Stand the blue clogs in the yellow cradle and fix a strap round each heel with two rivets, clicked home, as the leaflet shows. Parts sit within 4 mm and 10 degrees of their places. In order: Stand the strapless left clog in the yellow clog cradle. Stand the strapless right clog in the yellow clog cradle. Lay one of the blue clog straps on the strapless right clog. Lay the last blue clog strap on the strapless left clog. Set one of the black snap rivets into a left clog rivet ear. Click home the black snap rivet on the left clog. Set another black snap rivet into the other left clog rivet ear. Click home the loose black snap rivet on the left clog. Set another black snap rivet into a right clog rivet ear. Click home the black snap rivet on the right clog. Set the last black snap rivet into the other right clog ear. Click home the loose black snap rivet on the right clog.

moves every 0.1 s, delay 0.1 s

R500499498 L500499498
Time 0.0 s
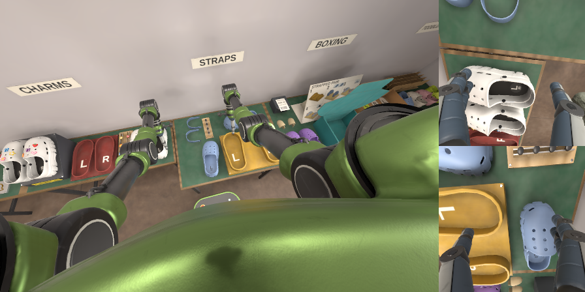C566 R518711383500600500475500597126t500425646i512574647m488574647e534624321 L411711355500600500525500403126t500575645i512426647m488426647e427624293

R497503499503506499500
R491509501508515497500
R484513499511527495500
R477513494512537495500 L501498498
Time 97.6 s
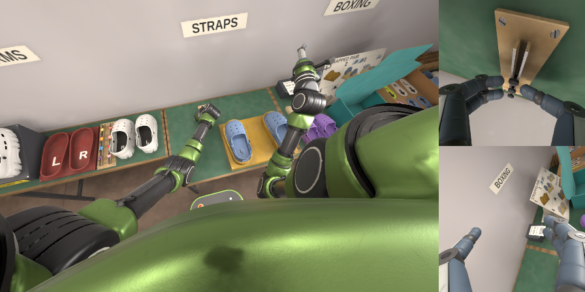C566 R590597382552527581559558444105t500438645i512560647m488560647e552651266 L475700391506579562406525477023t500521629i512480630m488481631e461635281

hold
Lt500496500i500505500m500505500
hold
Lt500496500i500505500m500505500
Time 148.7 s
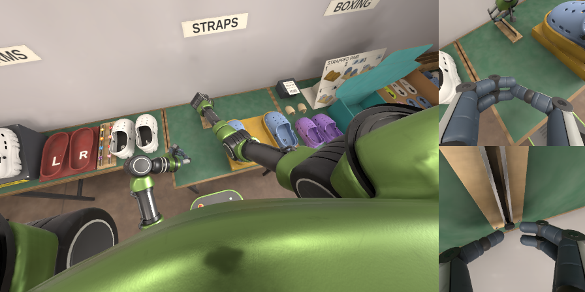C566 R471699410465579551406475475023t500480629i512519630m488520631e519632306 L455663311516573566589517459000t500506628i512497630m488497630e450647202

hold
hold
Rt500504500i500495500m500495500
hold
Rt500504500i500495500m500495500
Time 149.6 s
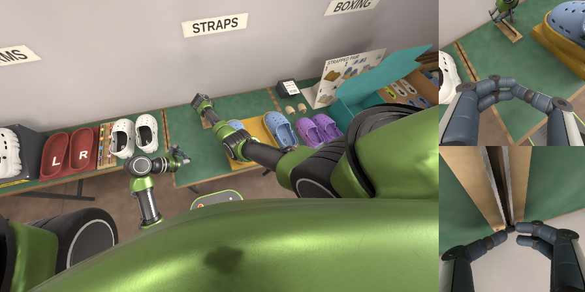C566 R471700410465579551406475475010t500485629i512513631m488513631e519631306 L455663311516573566589517459000t500506628i512497630m488497630e450647202

Rm500495500
Rm500495500
Rt500502499i500498499m500500499
R500498499
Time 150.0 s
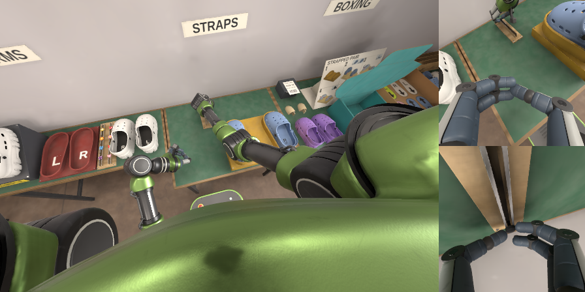C566 R471700410465579551406475475009t500485629i512514631m488507631e519631306 L455663311516573566589517459000t500506628i512497630m488497630e450647202

R500496499
R500494499t500501500m500501500
R501492499
R501490499
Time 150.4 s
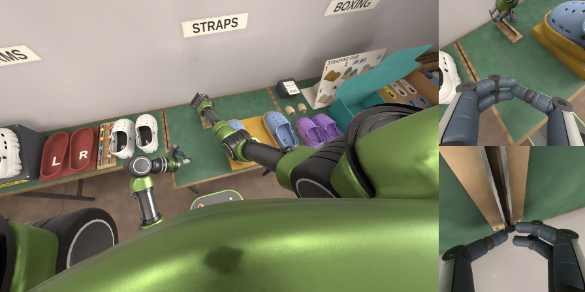C566 R470699410465579551406475475008t500486629i512513631m488508630e519631306 L455663311516573566589517459000t500506628i512497630m488497630e450647202

R501489499
R500489500
R500490500
R500492500
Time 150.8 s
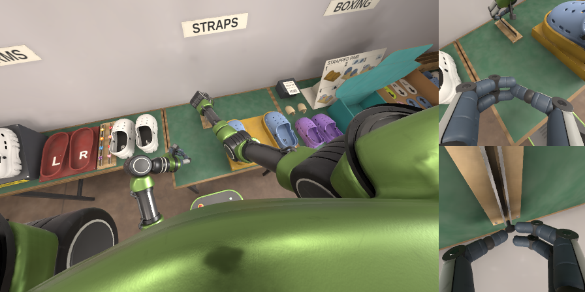C566 R471696410466579551406475475008t500486629i512513631m488508630e519632305 L455663311516573566589517459000t500506628i512497630m488497630e450647202

hold
hold
hold
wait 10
R501485499 L494492507503499501500
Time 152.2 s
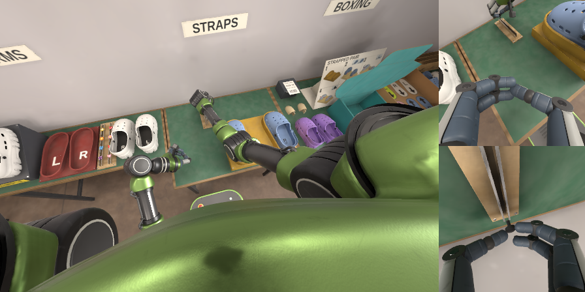C566 R470694410465579551406475475008t500486629i512513631m488508630e519632305 L455663311516573566589517459000t500506628i512497630m488497630e450647202

R501470499 L487483516505497502500
R500453499 L479474525508495503500
R500443499 L473467531510494503500
R500433499 L469462535512494503500
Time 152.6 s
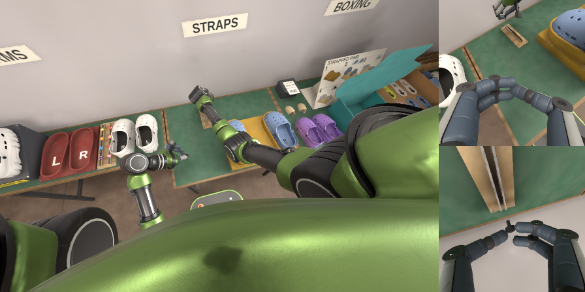C566 R470686410465579551406475475008t500486629i512513631m488508630e520633305 L451658316513570570590521462000t500506628i512497630m488497630e450648207

R500428499 L466459536513493504500
R500425499 L465457536513493505500
R501424500 L464456535513493505500
R501424500 L465457532512494505500
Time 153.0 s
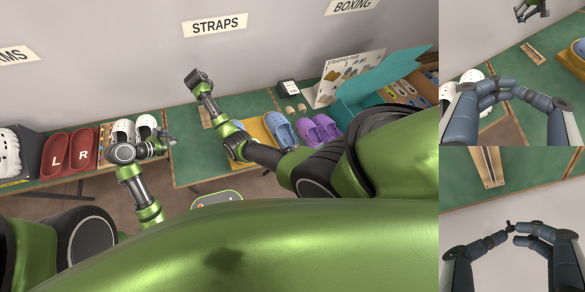C566 R470661410465578551406475475008t500486629i512513631m488508630e519632306 L439644329504559580592530473000t500506628i512497630m488497630e447651221

R501424500 L468460528511495505500
R500427499 L474466523510496504500
R500432499 L480473517508496503500
R501442498 L488483510
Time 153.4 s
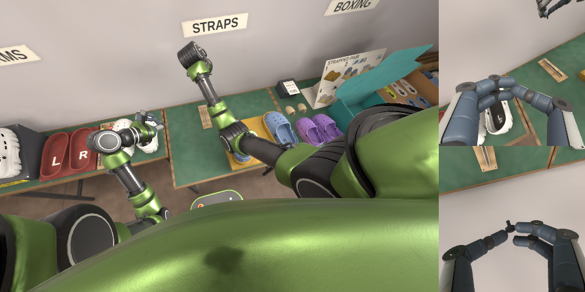C566 R470633410465578551406475475008t500486629i512513631m488508630e515625312 L426629340496548588591538484000t500506628i512497630m488497630e441651234

R501454499
R501473499
R501488499
hold
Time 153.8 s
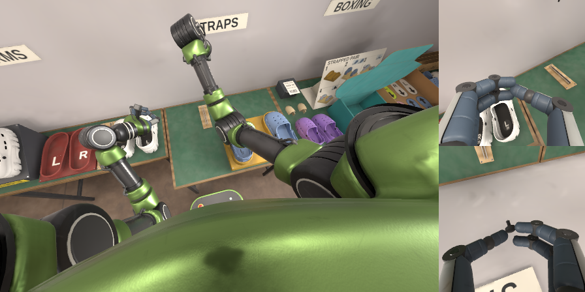C566 R470616410465579551406475475008t500486629i512513631m488508630e511618318 L423625343493544590591540488000t500506628i512497630m488497630e439651238

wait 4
R501499499
B500499500
B500495500
B500488500
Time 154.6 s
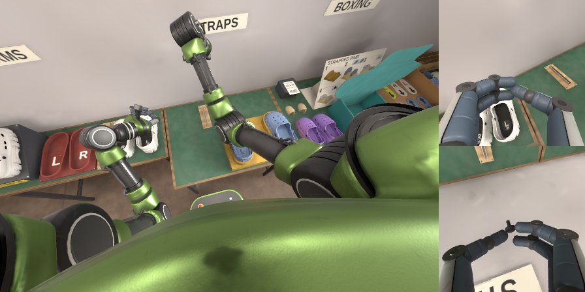C566 R470616410465579551406475475008t500486629i512513631m488508630e511618318 L423625343493544590591540488000t500506628i512497630m488497630e440651238

B500481500
B500474500
B500467500
B500460500
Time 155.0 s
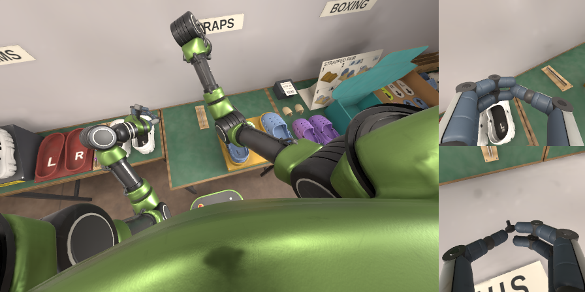C566 R471616410466579551406475475008t500486629i512513631m488508630e513618318 L424625343493544590591539488000t500506628i512497630m488497630e441651238

B500455499
B500450499
B500446500
B500441500
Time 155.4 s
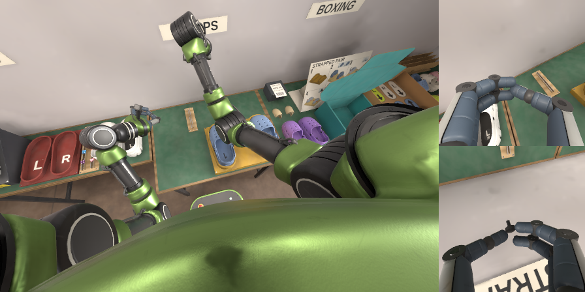C566 R471616410466579551406475475008t500486629i512513631m488508630e512618318 L424625343493544590591540488000t500506628i512497630m488497630e440651238

B500437500
L502499499 B500434499
B500432499
B500430499
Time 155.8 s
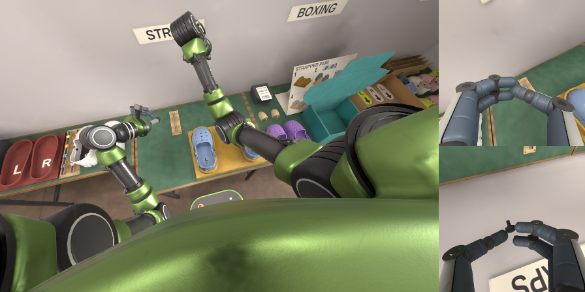C566 R471616410466579551406475475008t500486629i512513631m488508630e512618318 L423625343493544590591540488000t500506628i512497630m488497630e440651238

B500428500
B499428500
B499428500
B500429499
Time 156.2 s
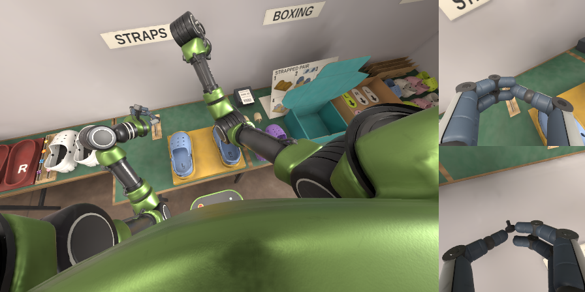C566 R470616410465579551406475475008t500486629i512513631m488508630e511618318 L423625343493544590591540488000t500506628i512497630m488497630e440651237

B500431499
B500434500
B500437500
B500440500
